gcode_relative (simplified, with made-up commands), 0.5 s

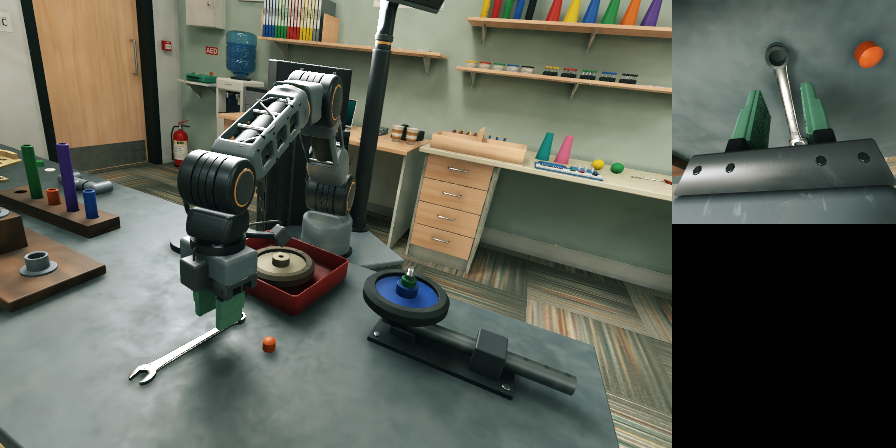R 454 -350 38, 0 0 -100, 87 49 -1, 34. Base. Camera 905 -419 366, -82 43 -38, 42 90 11

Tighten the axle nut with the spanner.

G91 G1 X4.5 Y-6.0 Z-24.1 A0.1 B0.1 C0.3 S34.2
